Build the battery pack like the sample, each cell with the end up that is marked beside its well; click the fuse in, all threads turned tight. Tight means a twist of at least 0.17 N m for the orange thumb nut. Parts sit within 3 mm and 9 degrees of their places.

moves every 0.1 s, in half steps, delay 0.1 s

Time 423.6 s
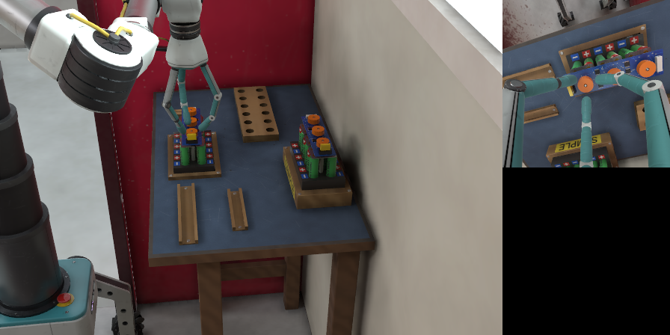C533 R465677558500600500565500576032t500478699i519511699m481512699e442603470

hold
R498500501
hold
hold
Rt500505500i495498500m505497500
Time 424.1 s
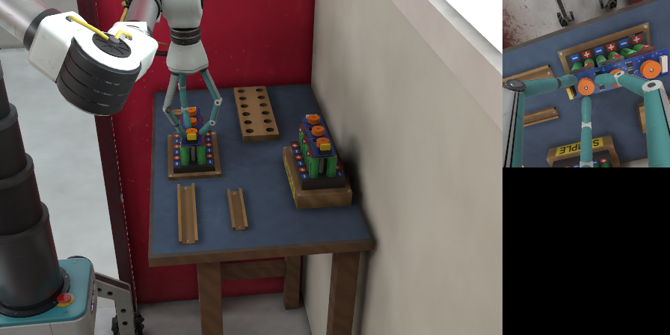C533 R465678558500600500565500576032t500478699i519511699m481512699e442603470

Rt500506500m504497500
Rt500505499i493496498m507495498
Rt500511496i485491494m516491494
Rt500513496i484491494m518490493
Rt500511496
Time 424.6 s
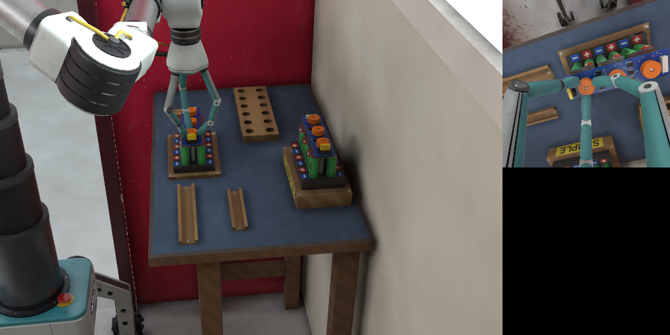C533 R465678558500600500565500576019t500485698i513508698m486508699e442603470

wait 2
Ri485491494
Rt500510497
R498496501500504500500
R498496501500508500500
R498496501500516500500
R498496501498524499500e499498496
R498496501498530499500
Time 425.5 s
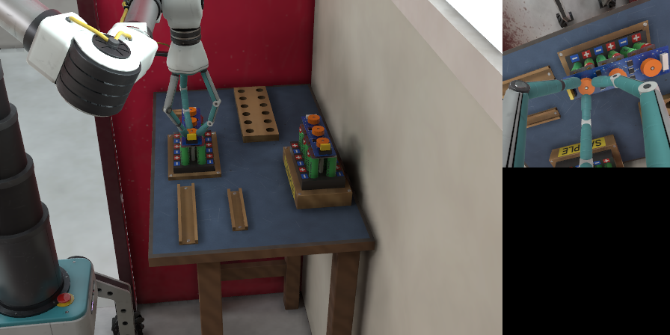C533 R465678558500600500570500572019t500485698i514507698m486509699e441603470

R497496503500532500500
R497496503500532500500t500511496i482492493m516489493
R497496503501532498500t500514495i479492492m517487492
R497496503501534498500t500516495i476491491m519484491
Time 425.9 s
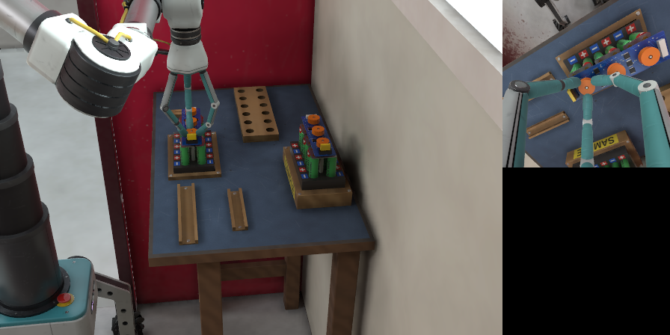C533 R465678558500600500582500557019t500484698i515506698m488510699e441604470

R497496503500534500500t500517494i474491490m520483490
R498496501500534500500t500513496i478495493m516484492
R498496501500532500500t500515495i476495491m518481490
R498496501500532500500t500516494i474495490m519479489
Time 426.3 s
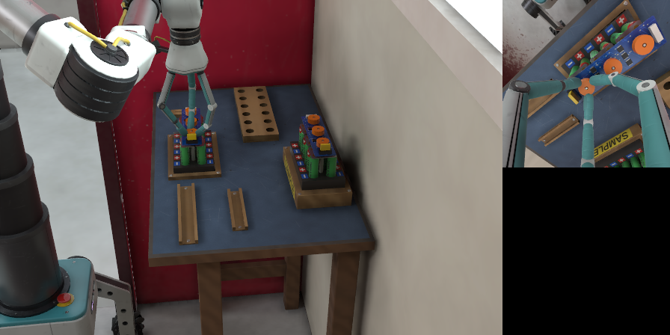C533 R465678558500600500592500540018t500485698i514504698m488511698e440606470

R498496501500532500500i473496490
R499496502498528499500i473498490m517477489
R499496502498522499500
R499496502500516500500t500515495i472500490m516474490
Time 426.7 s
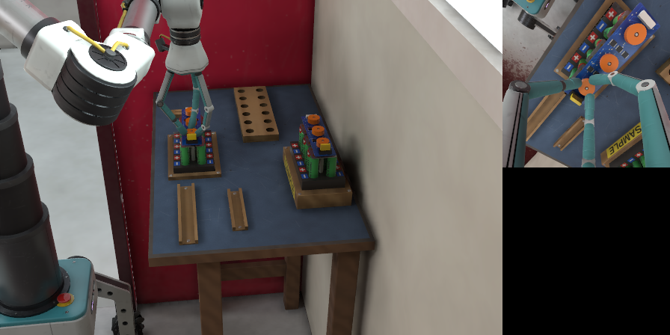C533 R465678558500600500597500523017t500486697i514503698m490512698e439608471

R500496500500514500500i471501491m515473490
R498498501500498500500i471503491m515472490
Ri471504490m514471489
hold
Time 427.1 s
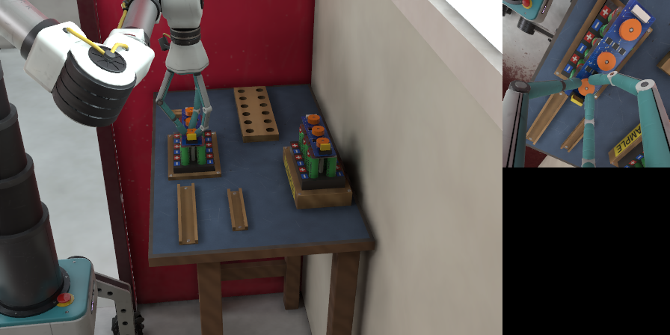C533 R465678558500600500598500520017t500486697i514502698m489512698e439608471

Rt501515495i470505490m514470489
hold
Rt501512496i477500492m514478491
Rt500505499i491501498m505491498
Rt500499500i501500500m499500500
